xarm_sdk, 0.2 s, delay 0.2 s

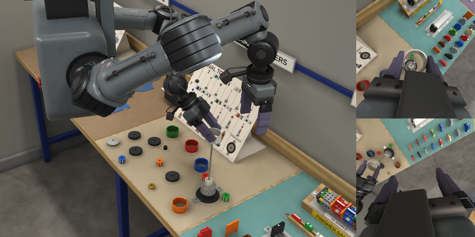R 446 -295 488, 0 0 -100, 0 -100 0, 94. L 433 -61 284, 55 -39 -73, -59 -81 -1, 55. Base. Camera -47 -1212 1160, 24 80 -55, 96 -27 3
right.set_servo_cartesian([445.9, -295.2, 488.1, 180.0, 0.0, 0.0])
right.set_gripper_position(850)
left.set_servo_cartesian([432.6, -61.3, 283.7, -179.6, -42.7, -36.1])
left.set_gripper_position(493)
base.move(0.0, 0.0, 0.0)

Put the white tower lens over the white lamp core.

right.set_servo_cartesian([445.7, -295.2, 488.0, 180.0, 0.0, 0.0])
left.set_servo_cartesian([431.9, -60.3, 195.0, -179.7, -42.9, -36.1])
left.set_gripper_position(449)
base.move(0.0, 0.1, 0.0)
